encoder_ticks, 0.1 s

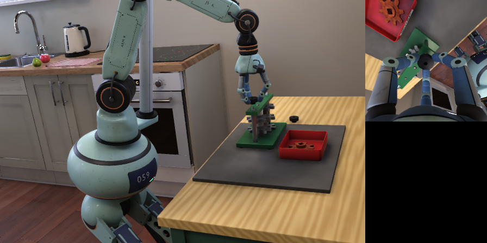R joints -31 8 105 -7 58 -166, 367 219 188, 0 0 -100, -94 -34 0, 30, tips 0 -24 146, 19 11 146, -20 11 146. Torso joints 161. Base. Camera 1054 -973 587, -61 73 -31, 79 60 -12
1693,2135,3244,1973,2704,165,30,0,-24,146,19,11,146,-20,11,146,161,0,0,2048

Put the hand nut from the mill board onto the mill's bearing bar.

1695,2144,3255,1971,2685,151,15,0,-14,142,6,3,140,-6,4,140,161,0,0,2048
